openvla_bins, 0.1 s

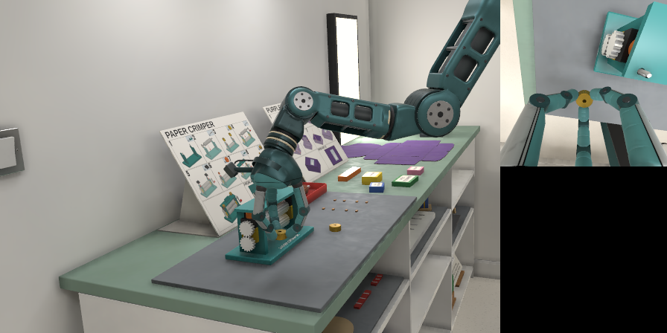R 57 124 1024, 7 98 20, 75 -18 64, 22, tips 0 -18 152, 18 10 152, -17 10 152. Base. Camera 1277, -7 -98 -19

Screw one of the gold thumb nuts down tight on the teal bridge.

126 120 130 127 114 125 13 128 128 128 128 128 128 128 128 128 128 128 128
